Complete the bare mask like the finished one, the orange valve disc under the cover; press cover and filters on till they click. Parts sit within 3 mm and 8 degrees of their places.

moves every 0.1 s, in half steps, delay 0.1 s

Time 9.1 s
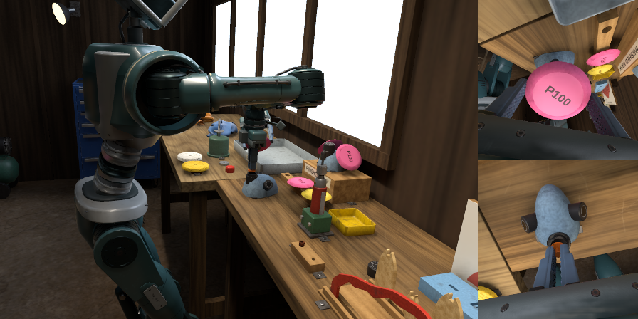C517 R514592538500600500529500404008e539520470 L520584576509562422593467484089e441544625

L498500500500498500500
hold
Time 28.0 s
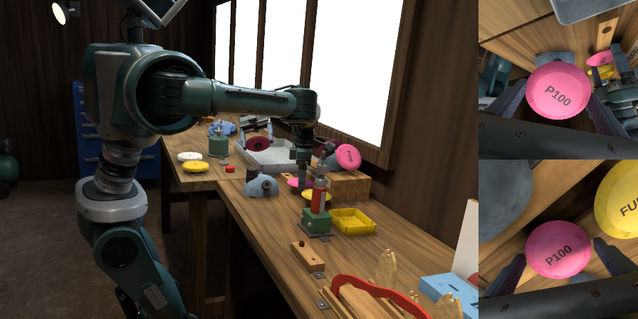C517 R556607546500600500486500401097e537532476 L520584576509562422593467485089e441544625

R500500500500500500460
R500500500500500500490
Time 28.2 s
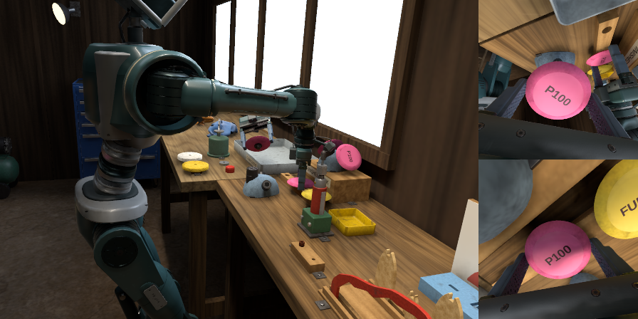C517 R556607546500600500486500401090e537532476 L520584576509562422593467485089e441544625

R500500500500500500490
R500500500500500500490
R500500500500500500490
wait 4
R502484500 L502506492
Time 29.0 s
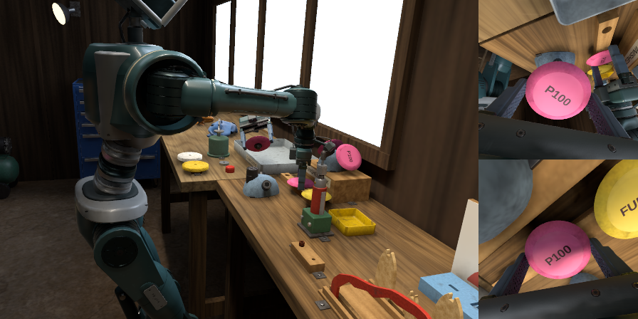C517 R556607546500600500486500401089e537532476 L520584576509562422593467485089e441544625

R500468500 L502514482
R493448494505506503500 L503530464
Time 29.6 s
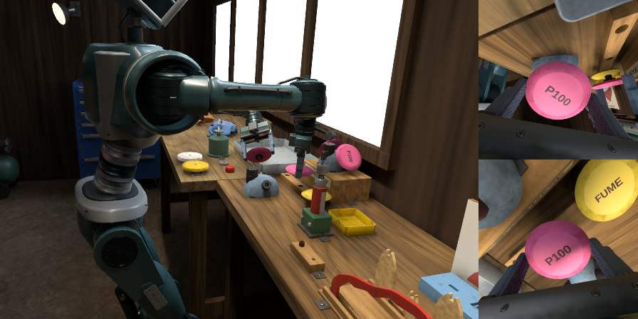C517 R552593542494599512475510404089e540526463 L521594565509562422593467485089e443549622

R468488471523524516500 L504524476
R468494473523524516500e502504420 L502512490
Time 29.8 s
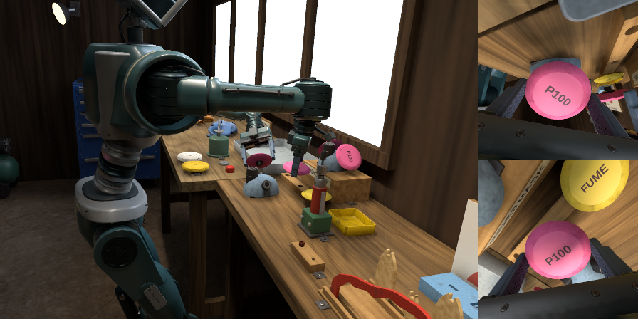C517 R550592539491598518468515406089e541526459 L521596562509562422593467485089e444550622

R468496471523524516500
R470498472525524517500
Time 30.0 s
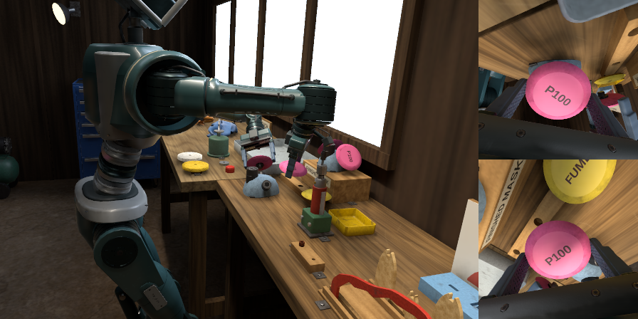C517 R546591537488595527459520411089e541526451 L521598561509562422593467485089e444551621

R470498472525524517500
R470496472523524514500
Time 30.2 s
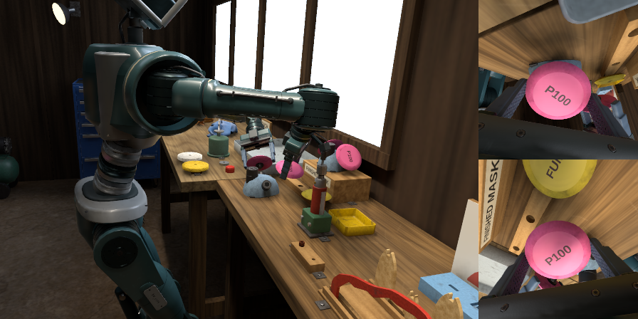C517 R543591534485592537450525417089e540528442 L521597562509562422593467485089e444551621

R470496472523524514500
R470496472523522516500
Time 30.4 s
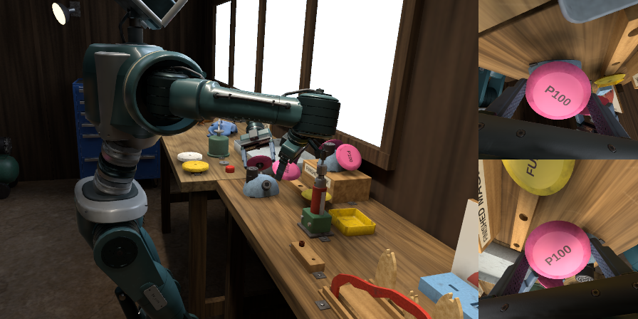C517 R539590530485586548440530426089e538530431 L521597562509562422593467485089e444551621

R471496470523524516500
R472494470523524514500
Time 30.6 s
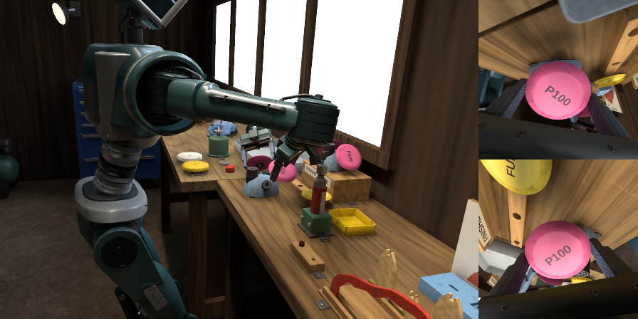C517 R536590527484581556432532434089e535532423 L521597562509562422593467485089e444551621

R472496472523524514500
R472500470523524516500
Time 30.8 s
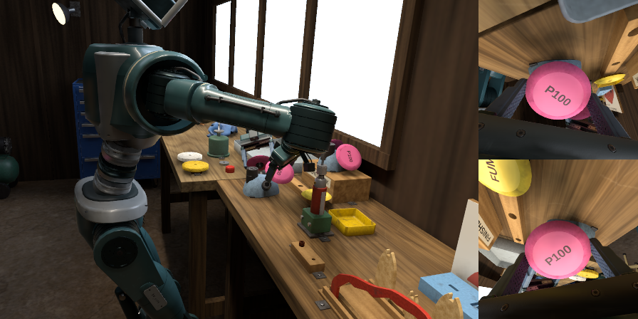C517 R533589524486575564425534443089e531533416 L521597562509562422593467485089e444551621

R474506471523522516500
R475514477521522514500
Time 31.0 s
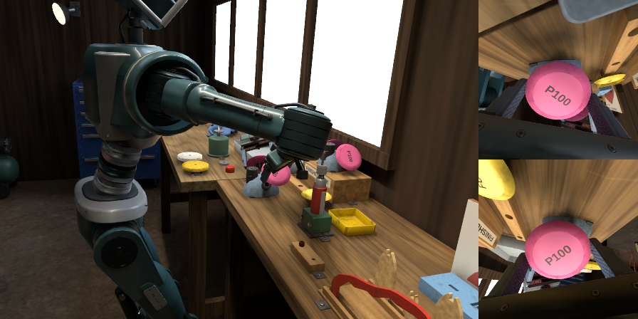C517 R531589522487571570420534451089e529534413 L521597562509562422593467485089e444551621

R477520486520518511500
R485524502511510507500
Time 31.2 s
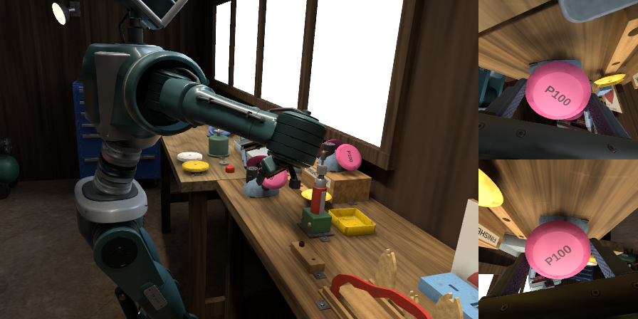C517 R528591519490563577414534461089e524536406 L521597562509562422593467485089e444551621

R493526513503504503500
R497518514
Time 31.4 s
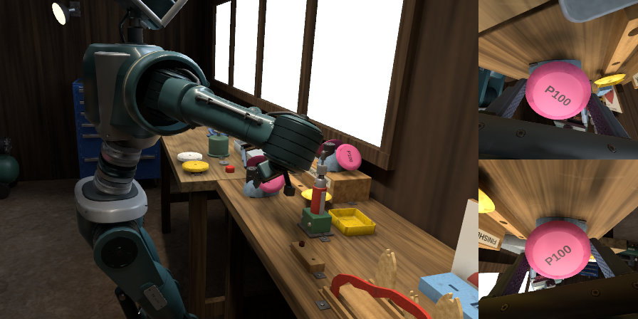C517 R527594521490562578413533463089e525538407 L521597562509562422593467485089e444551621

R499508506
hold
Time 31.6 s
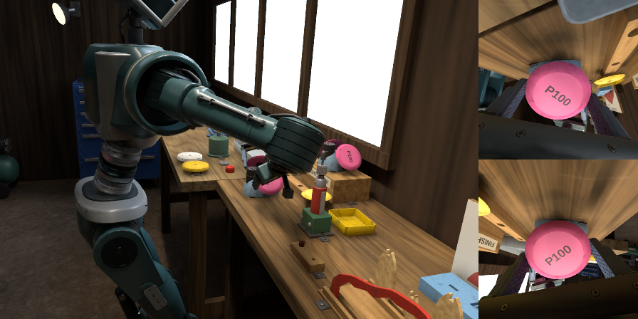C517 R527595521490562578413533463089e525538407 L521597562509562422593467485089e444551621

hold
R499506510 L502508490
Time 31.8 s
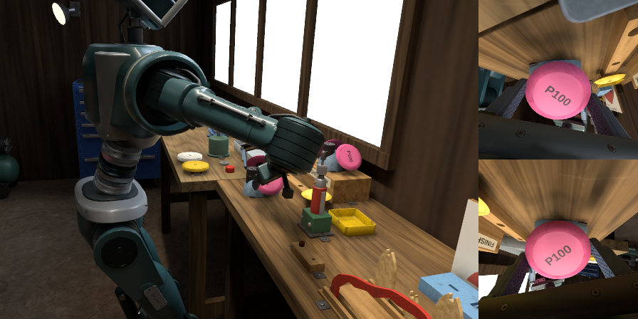C517 R527595521490562578413533463089e525538407 L521597562509562422593467485089e444551621

R499514520 L505514481
R498518522 L504518476
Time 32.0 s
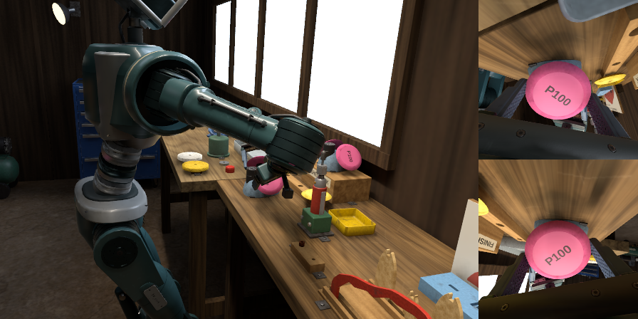C517 R527596523490562578413533463089e526539409 L522599560509562422593467485089e445552621

R498516522e514504524 L503518480500498500500
R498514518 L502516482
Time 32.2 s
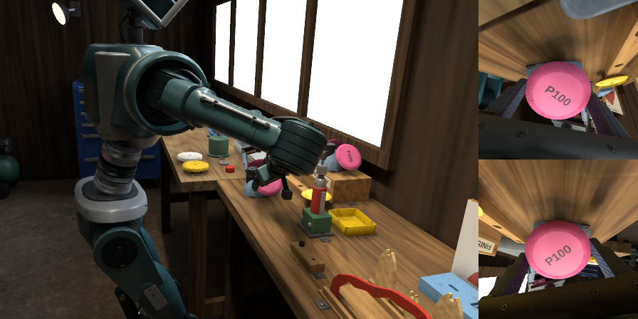C517 R527598525490562578413533463089e527540411 L522600558509562422593467485089e446552620

R498512516 L502512484
R498508508500502500500
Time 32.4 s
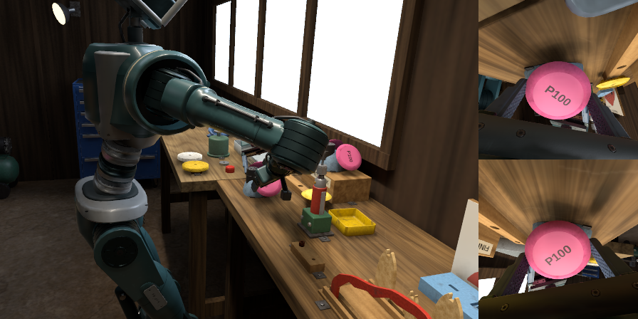C517 R527599527490562578413533463089e528540413 L522602556510562422593467486089e446553619

hold
R500500500 L500500500
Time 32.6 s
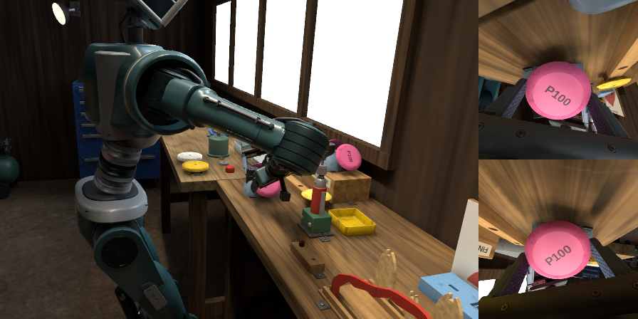C517 R526600528491562578413533464089e529541414 L522602555510562422593467486089e447554619

hold
hold
R499504506 L500506494
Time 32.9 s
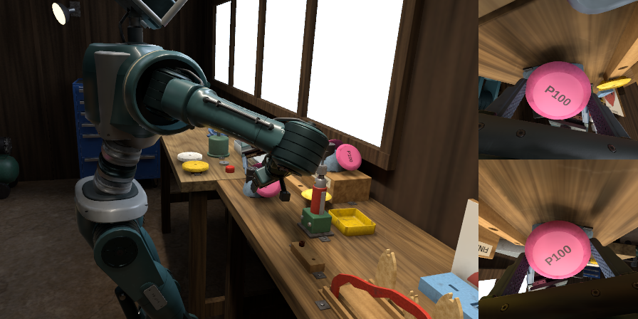C517 R526600528491562578413533464089e529541414 L522602555510562422593467486089e447554619

R498510514 L502510486
R497516520 L503516480
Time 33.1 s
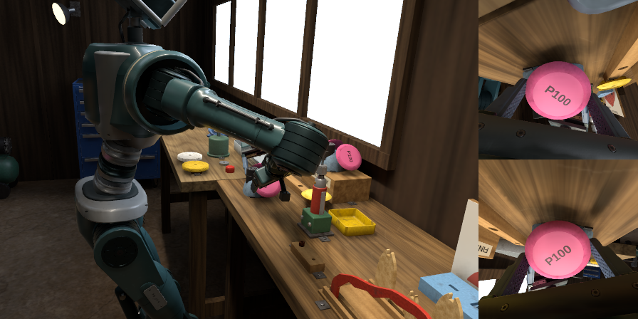C517 R526600528491562578413533464089e529541414 L522602555510562422593467486089e447554619

R496520526 L503520474
R496520526
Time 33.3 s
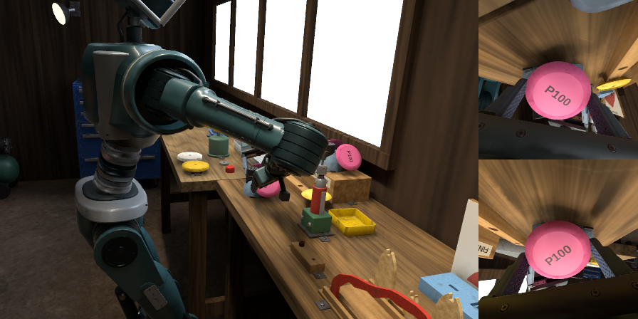C517 R526600528492562578413533464089e529542415 L522602555510562422593467486089e447554619

L503520474
hold
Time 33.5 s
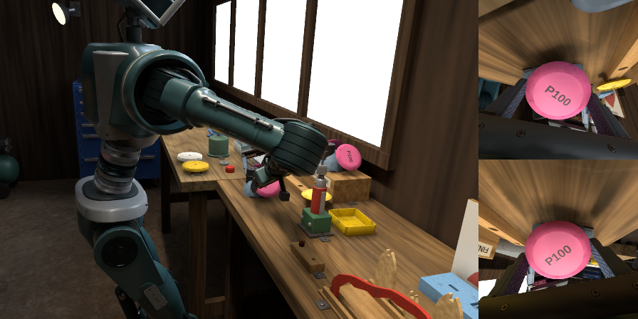C517 R526600528492562578413533464089e529542415 L522603555510562423593467486089e447554619

hold
R498514518 L502514482
R498510510 L501508488
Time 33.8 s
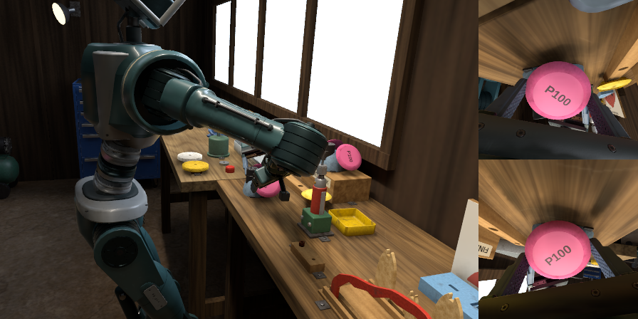C517 R526600528492562578413533464089e529542415 L522603555510562423593467485089e447554619

R499504504 L499502496
R500498498 L500498502
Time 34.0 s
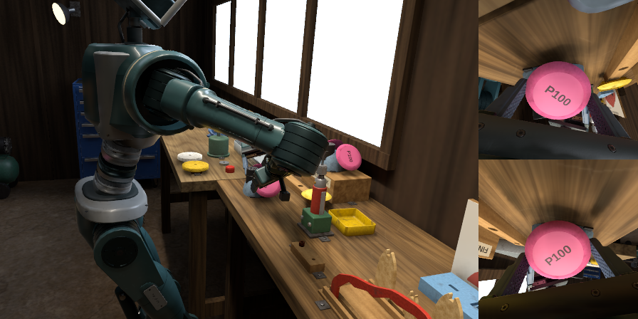C517 R526600528491562578413533464089e529542415 L522603555510562422593467485089e447554619

L499496504
hold
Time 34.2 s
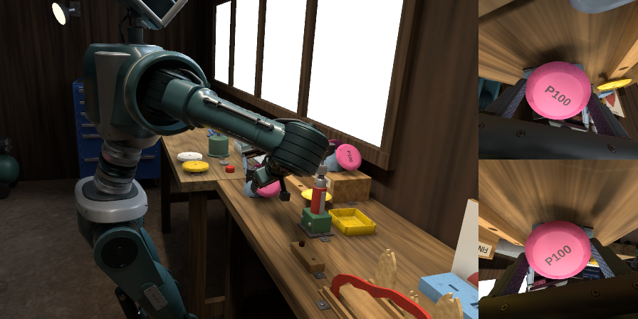C517 R526600528491562578413533464089e529542414 L522602555510562422593467485089e447554619

R501500496
R501500496
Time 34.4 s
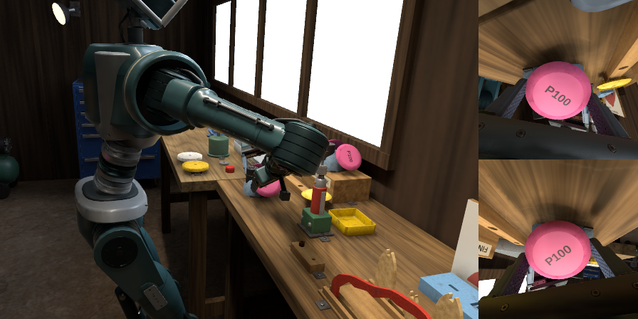C517 R526600528491562578413533464089e529542414 L522602555510562422593467486089e447554619

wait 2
R500502498 L500502502
R500504500500500500516 L500502500500500500516
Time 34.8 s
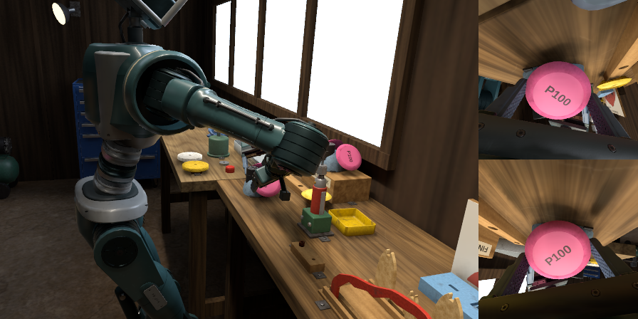C517 R526600528491562578413533464089e529541414 L522602555510562422593467486089e447554619

L500502500
hold
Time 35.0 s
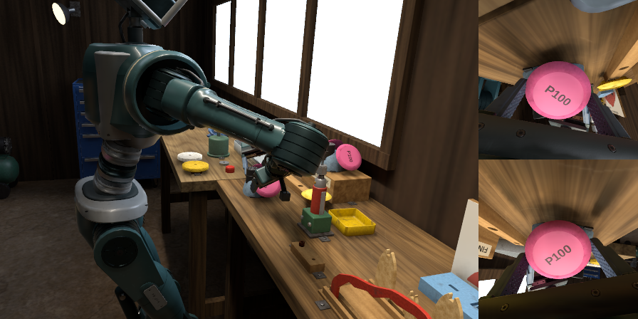C517 R526600528491562578413533464096e529542414 L522602555510562422593467486094e447554619

hold
R500500498 L500500502
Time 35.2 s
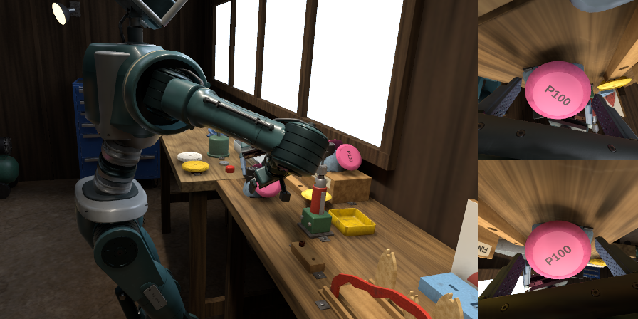C517 R526600528491562578413533464105e529542414 L522602555510562422593467485105e447554619

R501492490 L499492510
R503480478500500500505 L497480522500500500505
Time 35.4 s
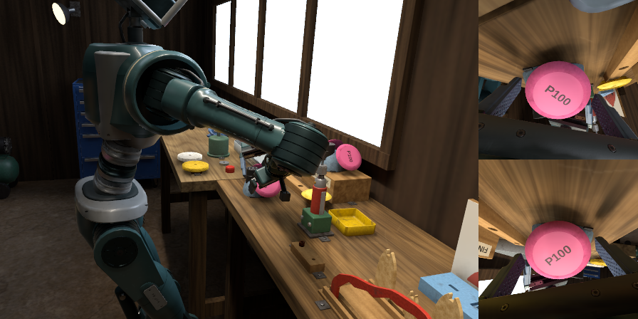C517 R526600528491562578413533464105e529542414 L522602555510562422593467485105e447554619

R505458464 L495458536
R507438456 L493438544
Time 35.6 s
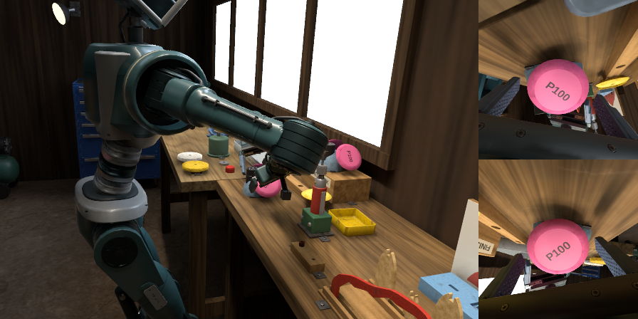C517 R527597525491562578413533464109e528540412 L522600558510562422593467485110e446553620

R505420462 L494420540
R505416472 L495416530
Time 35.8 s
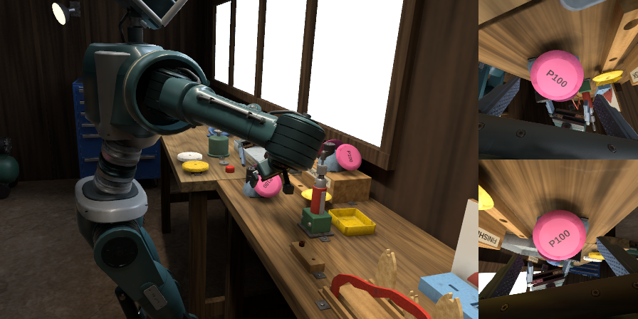C517 R528588519491562578413533464110e524535405 L521590564510562422593467486110e443548623

R502432482 L497432520
R501456488 L499458512
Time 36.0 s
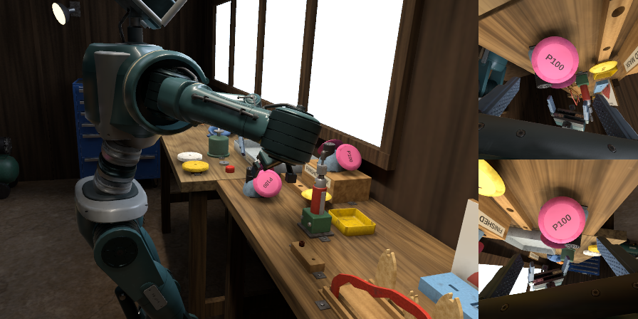C517 R528581518491562578413533464110e523533403 L521584566510562422593467486110e443546624

R501480496 L500478506
R500494498
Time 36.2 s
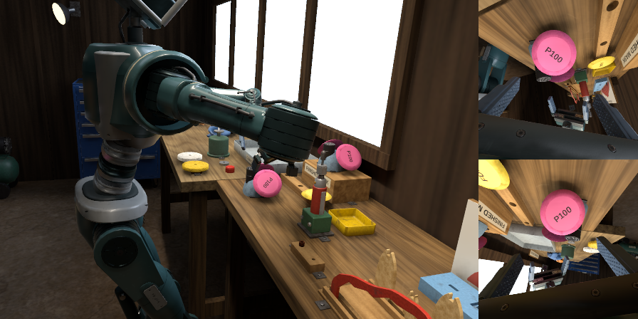C517 R528578516491562578413533464110e521531401 L521580567510562422593467486110e442544624

hold
R500500500
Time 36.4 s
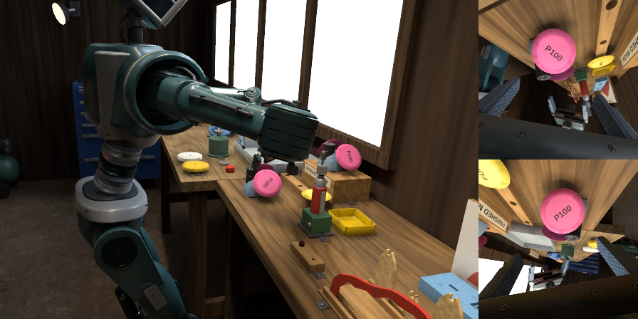C517 R528577516491562578413533463110e521531401 L521579567510562422593467486110e442544625

hold
hold
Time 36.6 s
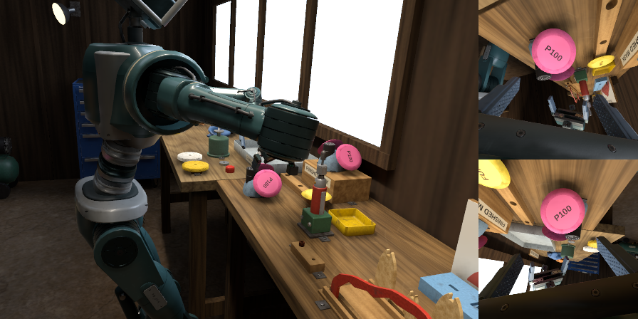C517 R528577516491562578413533464110e521531401 L521580567510562422593467486110e442544625

hold
hold
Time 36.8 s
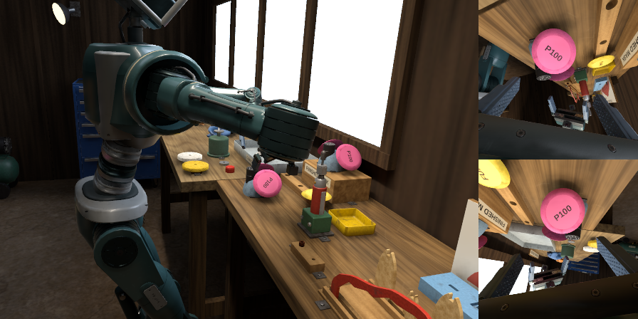C517 R528577516491562578413533464110e521531401 L521580567510562422593467486110e442544625

hold
hold
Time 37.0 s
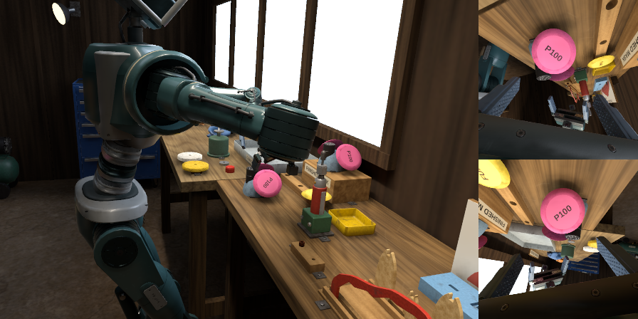C517 R528577516491562578413533464110e521531401 L521580567510562422593467486110e442544625

done
